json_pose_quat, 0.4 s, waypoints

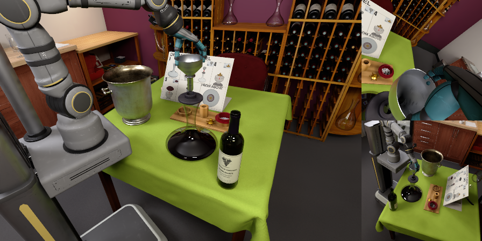R 422 -145 397, -1 1 -100, 93 -37 -1, 81, tips 12 -2 104, 18 94 100, 4 91 104. Base. Camera -48 -647 611, 54 64 -55, 75 -66 -4
{"arm": {"position": [0.422, -0.145, 0.397], "rotation": [0.009, -0.827, -0.562, 0.000], "gripper": 0.081, "thumb": [0.012, -0.002, 0.104], "index": [0.018, 0.094, 0.100], "middle": [0.004, 0.091, 0.104]}, "base": [0.000, 0.000, 0.000]}

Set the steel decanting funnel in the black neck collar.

{"arm": {"position": [0.423, -0.146, 0.353], "rotation": [0.010, -0.827, -0.562, 0.000], "gripper": 0.065, "thumb": [0.014, 0.029, 0.103], "index": [0.016, 0.078, 0.104], "middle": [0.005, 0.078, 0.105]}}
